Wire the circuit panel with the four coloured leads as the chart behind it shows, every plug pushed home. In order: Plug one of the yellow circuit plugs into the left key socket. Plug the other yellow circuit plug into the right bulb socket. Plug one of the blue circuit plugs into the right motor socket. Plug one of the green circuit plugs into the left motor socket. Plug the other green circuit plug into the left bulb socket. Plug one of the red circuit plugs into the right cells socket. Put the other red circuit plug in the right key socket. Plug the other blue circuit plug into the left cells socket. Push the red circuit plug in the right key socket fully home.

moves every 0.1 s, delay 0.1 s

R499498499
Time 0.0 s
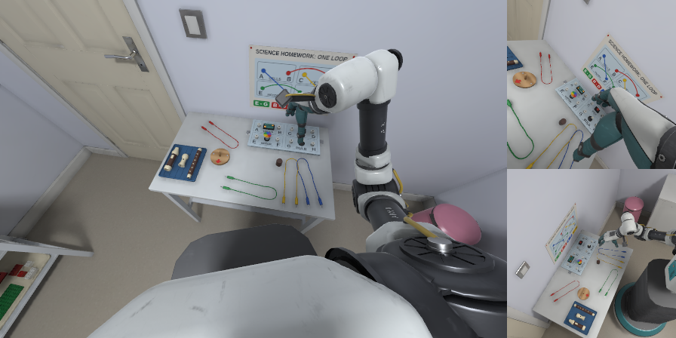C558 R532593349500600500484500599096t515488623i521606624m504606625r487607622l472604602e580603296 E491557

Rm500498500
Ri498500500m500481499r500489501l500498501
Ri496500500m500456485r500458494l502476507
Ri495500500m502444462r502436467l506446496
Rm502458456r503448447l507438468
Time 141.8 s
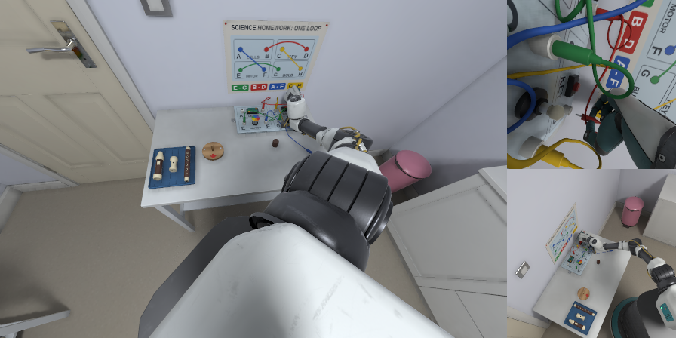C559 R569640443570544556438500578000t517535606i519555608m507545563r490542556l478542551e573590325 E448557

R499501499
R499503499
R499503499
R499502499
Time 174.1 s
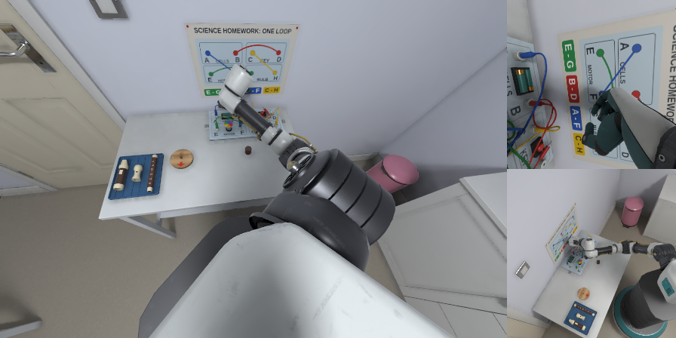C559 R500615425549573548439489578008t518530606i518563607m507543575r490540566l479539560e542606327 E448557

B488480500
B492487500
B496494500
hold
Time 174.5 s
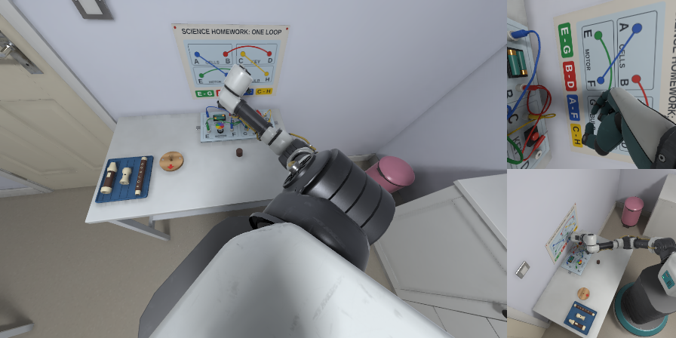C559 R499615424549573549439488578008t518530606i518563607m507543575r490540566l479539560e541607327 E448557

hold
hold
R501499500
hold
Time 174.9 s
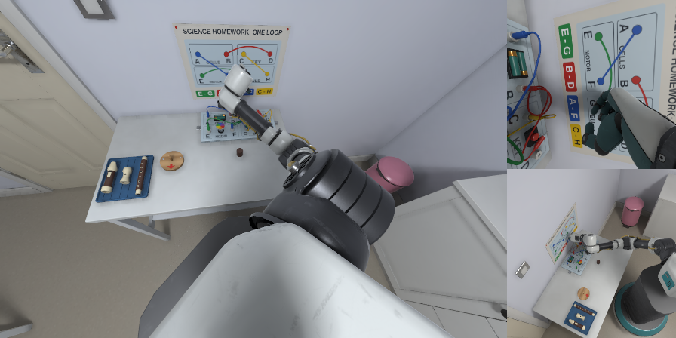C559 R500615425549573549439489578008t518530606i518563607m507543575r490540566l479539560e543606328 E448557

hold
hold
hold
R501499496498504504500
R503500494495509508500
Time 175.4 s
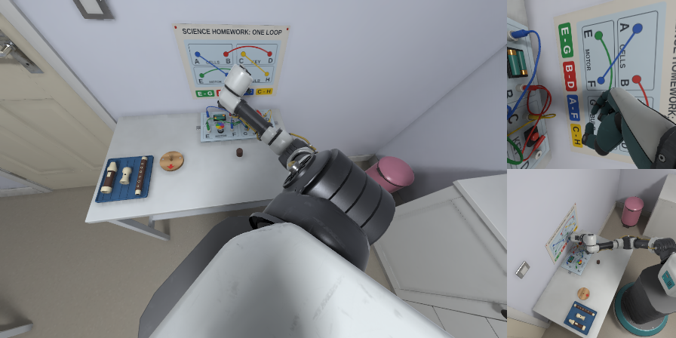C559 R500615425548574547440488579008t518530606i518563607m507543575r490540566l479539560e543606328 E448557

R505501490492514513500
R507503487490518516500
R509505485489520518500
R511507484489520518500
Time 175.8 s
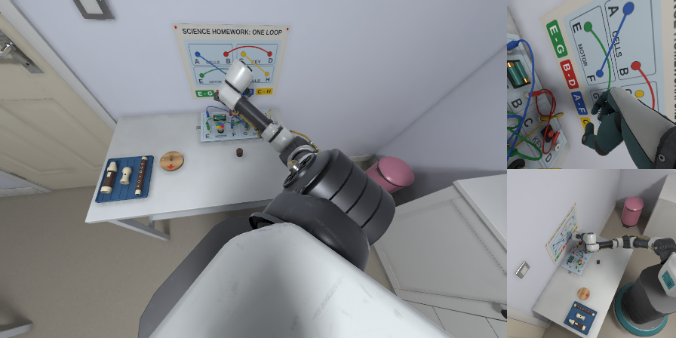C559 R502618420540587528461489591008t518530606i518563607m507543575r490540566l479539560e544604329 E448557

R514509485489520518500
R516510487489520518500
R519513492488520518500
R521515496488520518500
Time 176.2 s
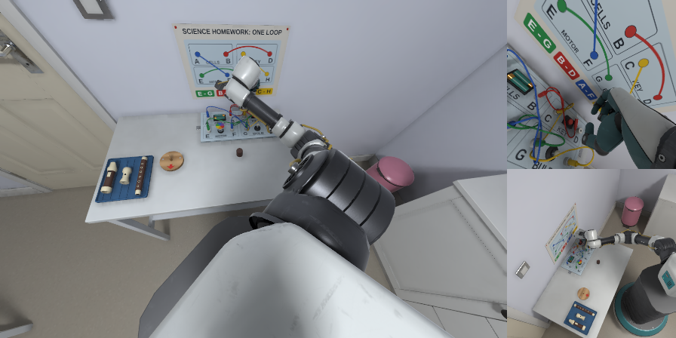C559 R507623414523597506488497599008t518530606i518563607m507543575r490540566l479539560e554598332 E448557

R522517502488521518500
R522519508489521518500
R521522516489520518500
R521526521489520518500
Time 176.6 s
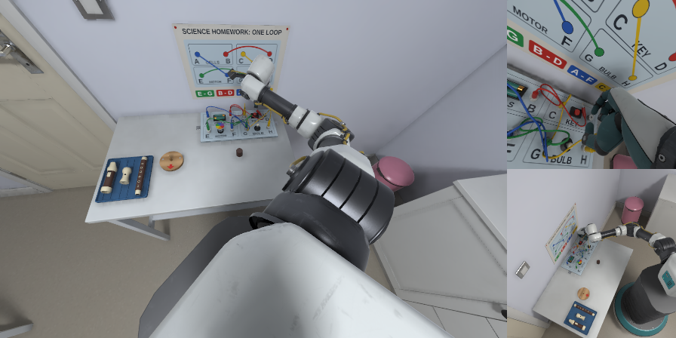C559 R515631417498599487515513598008t518530606i518563607m507543575r490540566l479539560e562588334 E448557

R516528522491518516500
R511529519492515513500
R506526513495509509500
R503521506
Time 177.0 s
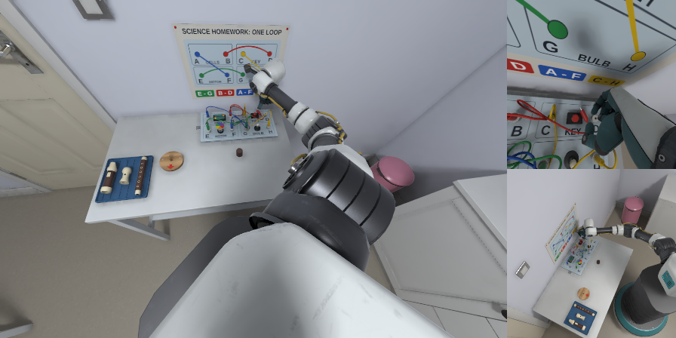C559 R519643424476595478530528591008t518530606i518563607m507543575r490540566l479539560e555591336 E448557

R501512501500501501500
hold
hold
hold
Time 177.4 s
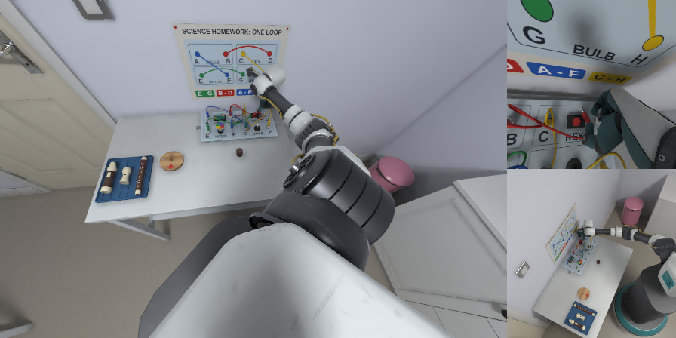C559 R519646425475594478531529591008t518530606i518563607m507543575r490540566l479539560e553593336 E448557

hold
R500501498500498499500
R500504497500496497500
R499508496500494496500
R499511496500495497500
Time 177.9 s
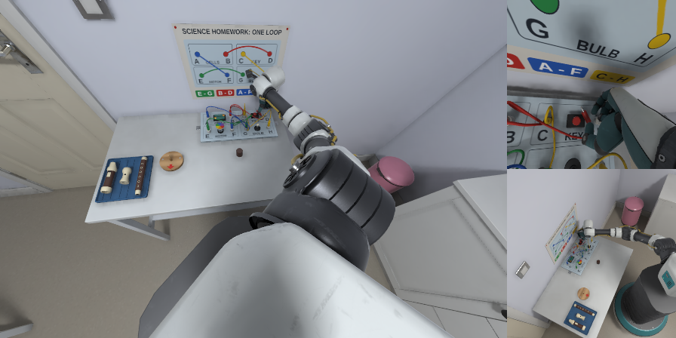C559 R519648425479595477527528592008t518530606i518563607m507543575r490540566l479539560e551594335 E448557

R500513497500497498500
R501512498
R500508499
R500505498500500500500
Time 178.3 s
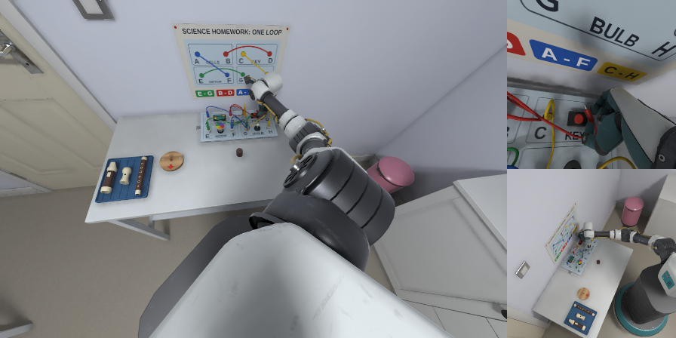C559 R519653424481595476525528593008t518530606i518563607m507543575r490540566l479539560e549596335 E448557

hold
hold
hold
Rt500505500i500495500
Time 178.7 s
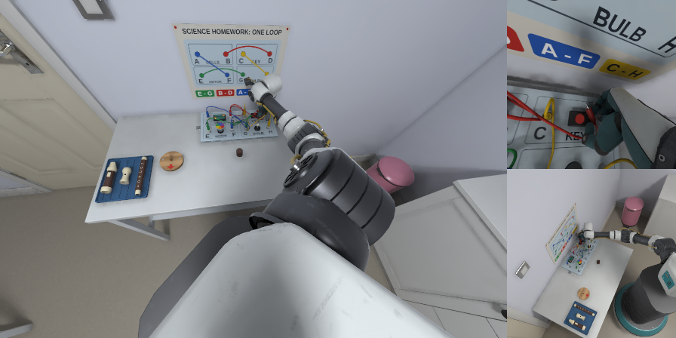C559 R519654424481595476525528593008t518530606i518563607m507543575r490540566l479539560e548597335 E448557

R500498499
hold
Rt500501500i500499500
R500499498500499500500t500500499i500498499m500500499r500500499l500500499
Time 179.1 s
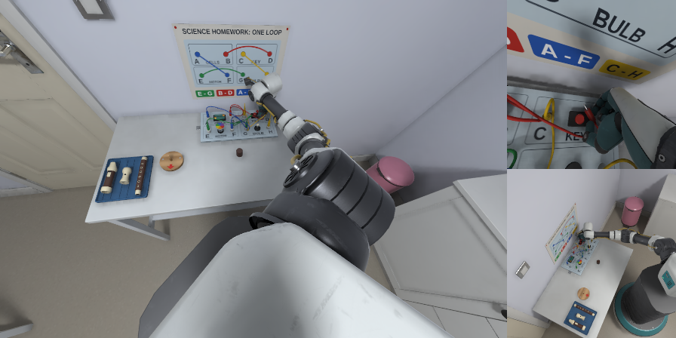C559 R519654424481595476525528593003t518533607i518559608m507543575r490540566l479539560e548597335 E448557

Rt501503497i501495497m500500497r500500497l501500497
Rt501506497i502493496
Ri501494497m500500497r500500497
Rt501507498i501494498m500500497r500500497l501500497
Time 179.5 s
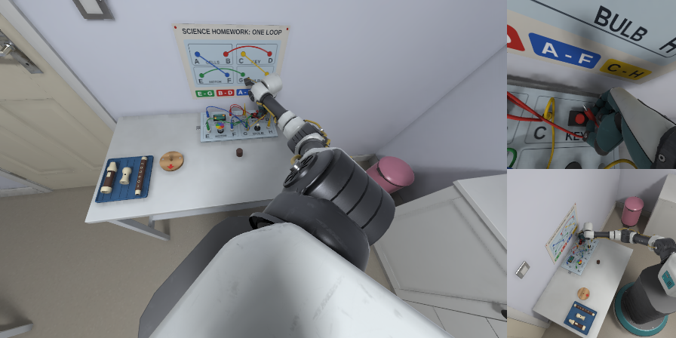C559 R519654424481595476524528593001t518534605i519557606m507543571r490540563l479539557e548597335 E448557

Rm500500497r500500497
Ri501494498m500500497r500500497
Rt501507497m500500497r500500497l500500498
Ri501493497m500500497l500500498
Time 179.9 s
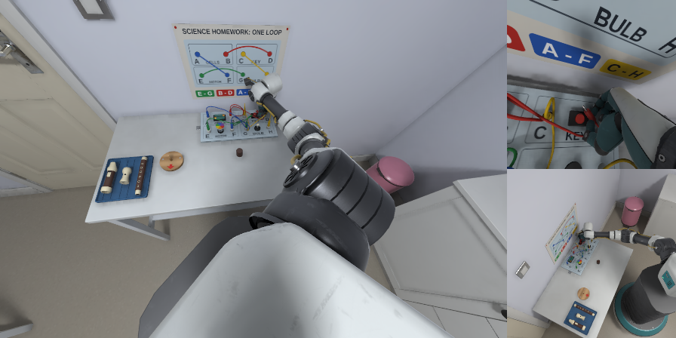C559 R519654424481595476524528593000t518535606i519557607m507543568r490540560l479539554e548597335 E448557

R500491498t501510496i501491496m500500497r500501497l500501498
R498478497500499500500m500500497
R494461491500494500500t501511495i502490495m500501498l500501499
R486448482501488499500t502511495m500501498r499501499l500501499
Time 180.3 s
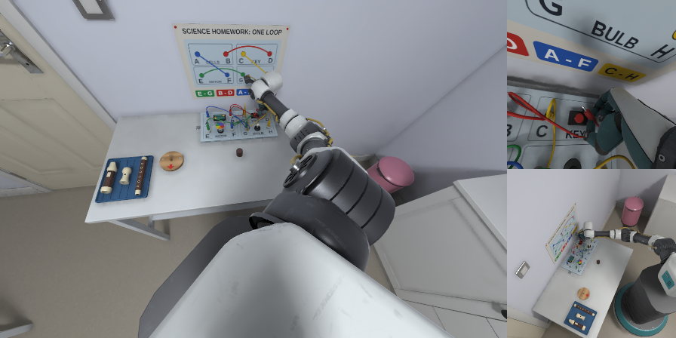C559 R518648423482595475522528593000t517535606i519557607m507544564r491541557l479540552e552594335 E448557

R478445471501482498500
R469450462501479498500
R464461455501477498500m500501500r500501499l500501499
R460471450501475498500
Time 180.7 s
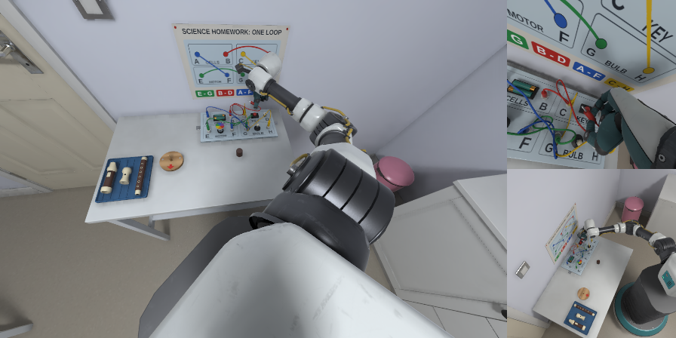C559 R508630411491596474499526597000t517535606i519556607m507544563r490541557l478541551e565584336 E448557

R457481447501473498500
R455490445502471498500
R456499446503470499500
R458507449505469499500
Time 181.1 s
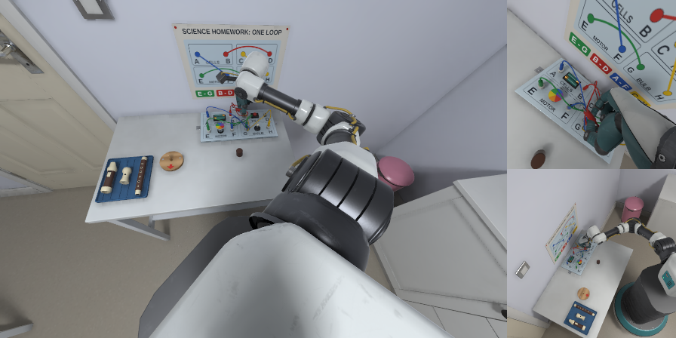C559 R492626391504597476464523590001t517535606i519556607m507545563r490542556l478542551e565587333 E448557

R461514454505469500500
R463520457506469501500
R467524461507470501500
R471528464509470501500
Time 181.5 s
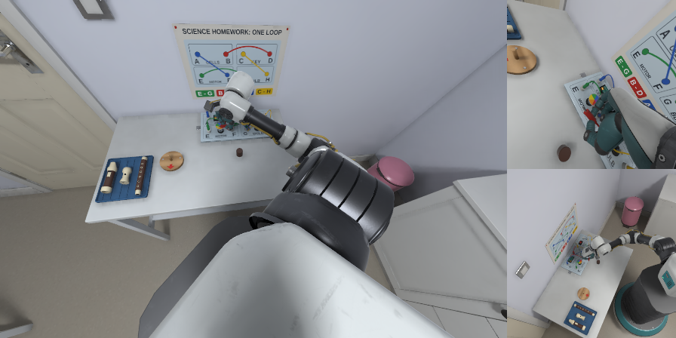C559 R478633375511599488431516570001t517535606i519556607m507545563r490542556l478542551e554607322 E448557

R475531468510470502500
R479534472511470503500
R483534477511473504500
R487532482511476504500
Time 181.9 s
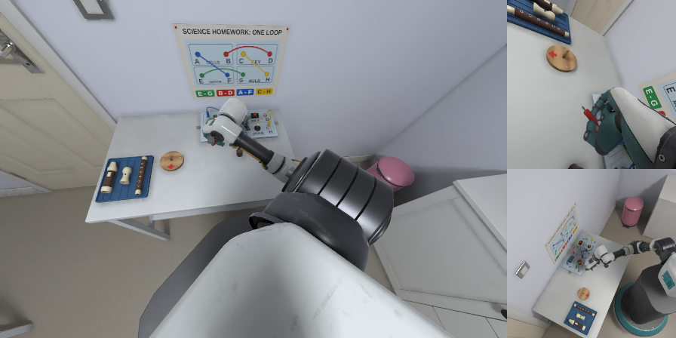C559 R470646365509599506409506540001t517535606i519556607m507545563r490542556l478542551e548619307 E448557

R491527488509482503500
R494523492506488502500
R496518495503494501500
R498512497
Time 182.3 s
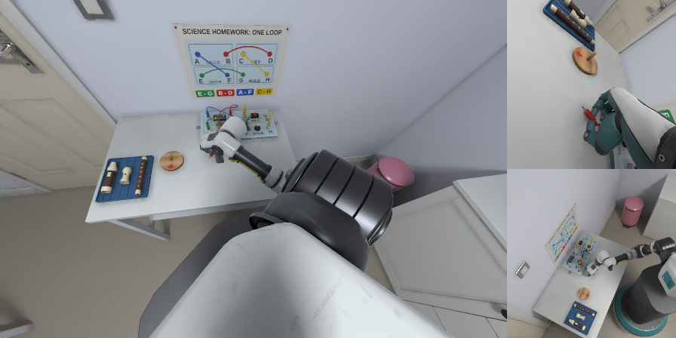C559 R467656362504599516403500523001t517535606i519556607m507545563r490542556l478542551e547622300 E448557

R499507498
R500504498
R500502499
hold
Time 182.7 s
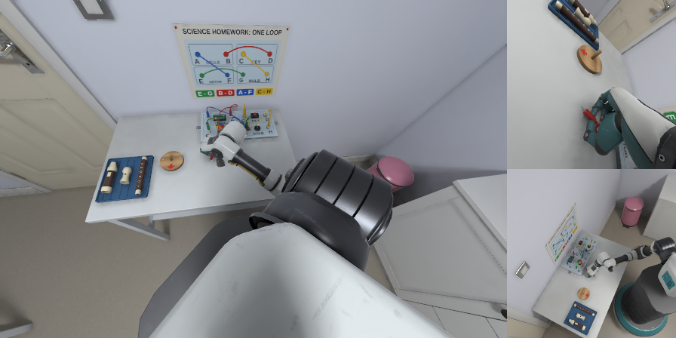C559 R467658362504599516403500523001t517535606i519556607m507545563r490542556l478542551e547623299 E448557

hold
hold
R500498499t502506498i501495498r500501500
Rt500500499i500499500r500500499
Rt500498500i500502500r500499500
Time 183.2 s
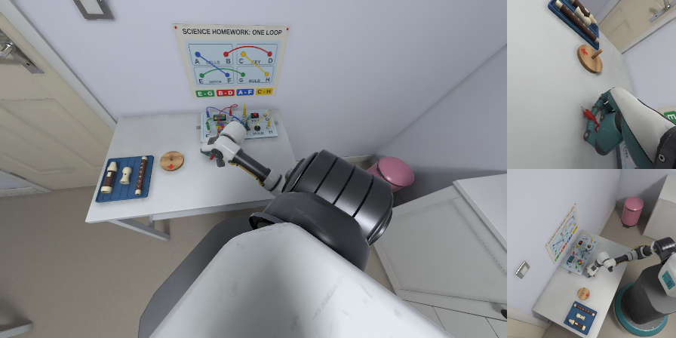C559 R467658362504599516403500523001t518535606i519557608m507545563r490542556l478542551e547623299 E448557

R500498499t500496500i500504499r500499500
Rt500492500i499509499m500499503r500499502l500499501
Rt500492500i499509500m500499506r500499504l500499503
Rt500496500i499505500m500498507r500499507l501497504
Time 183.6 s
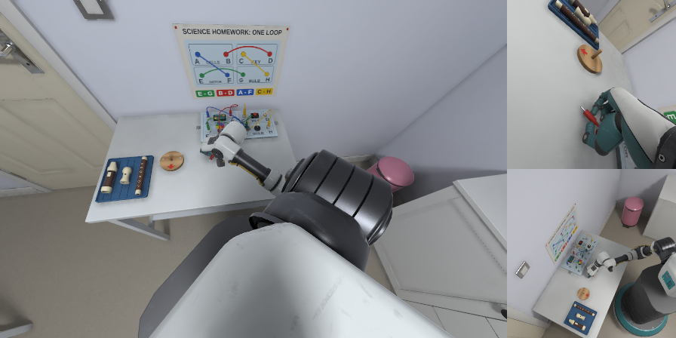C559 R467658362504599516403500523010t517528606i518563607m507545565r490541557l478541551e547623299 E448557

Rt500501500m499499507l501499506
Rt500502500i500499500m499500505l500500504
Rr500500502l500499503
Rm500500502r500500502l500500502
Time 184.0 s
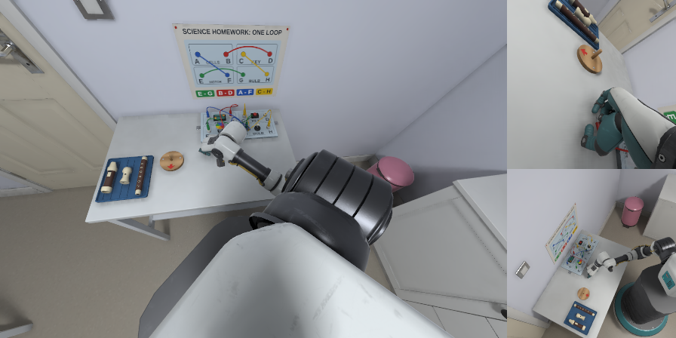C559 R467658362504599516403500523012t517527606i518566607m506543573r490540563l478540557e547623299 E448557

Rr500500502
Rr500500502l500500502
hold
R500494498500502501500
R501487496498505502500
